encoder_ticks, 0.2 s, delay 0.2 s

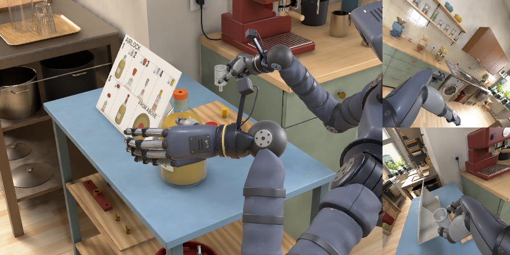R joints 34 38 -9 126 11 -99 102, 581 -335 1045, 75 28 -60, 35 -94 0, 18, tips 15 23 124, 16 68 125, 6 45 63, -10 42 56, -22 41 51. L joints 35 61 20 141 45 -91 114, 457 350 1245, 86 -45 -22, -48 -87 -11, 96, tips 15 12 123, 21 -106 124, 4 -106 125, -13 -107 122, -28 -104 102. Torso joints 623. Base. Camera -15 1232 1799, 36 -80 -49, -92 -40 -3
2434,2483,1951,3476,2179,923,3214,18,15,23,124,16,68,125,6,45,63,-10,42,56,-22,41,51,2446,2743,2271,3656,2564,1007,3349,96,15,12,123,21,-106,124,4,-106,125,-13,-107,122,-28,-104,102,623,0,0,2048

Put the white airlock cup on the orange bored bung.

2614,2386,1845,3434,2171,825,3189,3,20,63,108,22,29,106,6,45,63,-11,42,56,-21,42,50,2446,2743,2271,3655,2566,1008,3348,96,15,12,123,21,-106,124,4,-106,125,-13,-107,122,-28,-104,102,623,0,0,2048
